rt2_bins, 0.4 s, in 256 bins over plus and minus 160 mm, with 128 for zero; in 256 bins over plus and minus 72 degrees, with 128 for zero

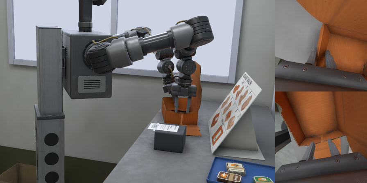R 475 -168 78, -2 1 -100, 93 -38 -2, 43. L 552 48 47, 29 -15 -94, -36 -93 4, 29. Base. Camera -254 -1545 500, 34 92 -22, 94 -33 4

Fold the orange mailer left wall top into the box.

0 128 128 128 128 128 128 152 130 132 120 124 109 131 233 128 128 128
